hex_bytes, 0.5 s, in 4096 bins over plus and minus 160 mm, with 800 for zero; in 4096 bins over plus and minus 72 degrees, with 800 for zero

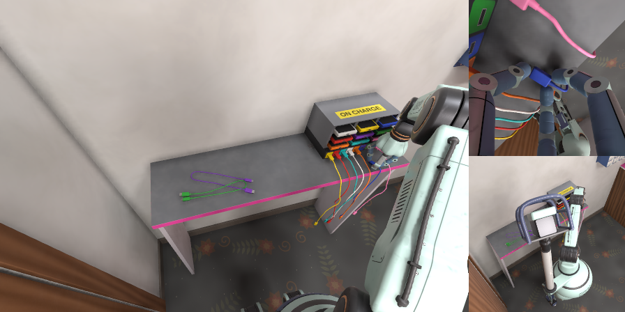R 558 656 512, -1 100 0, 35 0 -94, 26, tips 0 -31 149, 14 8 147, -14 8 146. Base. Head -15 50. Camera 1524, 0 77 64, 100 0 0

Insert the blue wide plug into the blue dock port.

800800800800800800D3A8007797887ED7F17EA8217EF7EE800800800800800
